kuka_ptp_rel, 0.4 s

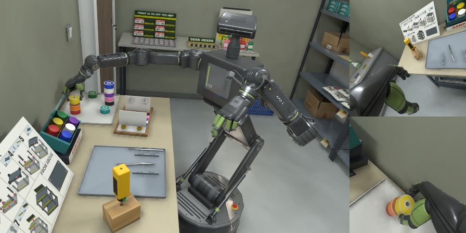R joints 81 52 -75 52 62 -60 34, 645 -515 937, 1 1 -100, 87 -49 0, 48, tips 15 15 124, 24 79 125, 6 78 125, -10 43 56, -22 42 51. L joints 70 64 -30 114 72 -103 36, 449 332 1123, 1 -1 -100, -100 0 -1, 74, tips 15 -2 124, 24 -91 125, 7 -91 125, -10 -40 66, -21 -39 59. Torso joints 395. Base. Camera 1170 812 1652, -60 -62 -50, -75 66 9

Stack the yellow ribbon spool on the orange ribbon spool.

R: PTP_REL {A1 -0.80, A2 -0.52, A3 0.07, A4 0.24, A5 -0.50, A6 0.58, A7 1.17}
R: GRIP(33.7)
L: GRIP(73.7)
